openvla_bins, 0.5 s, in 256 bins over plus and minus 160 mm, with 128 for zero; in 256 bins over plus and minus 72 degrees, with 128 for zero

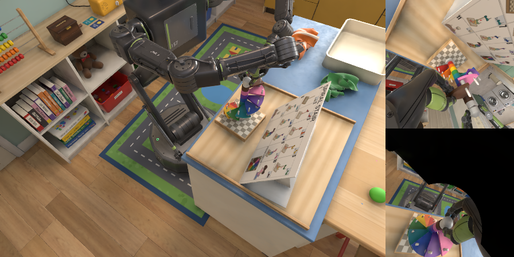R 206 -182 909, 6 54 84, -56 -68 48, 22, tips 15 29 124, 24 67 125, 6 65 124, -10 40 62, -21 40 56. L 238 -207 983, -71 62 -34, -6 -54 -84, 2, tips 15 -35 125, 24 -51 126, 6 -53 124, -10 -42 56, -22 -42 51. Base. Camera 1713, -6 -54 -84

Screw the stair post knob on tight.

128 128 129 129 142 149 19 128 129 128 128 127 128 128 127 128 128 128 126 127 129 125 128 128 128 128 128 128 0 128 128 128 128 128 128 128 128 128 128 128 128 128 128 128 128 128 128
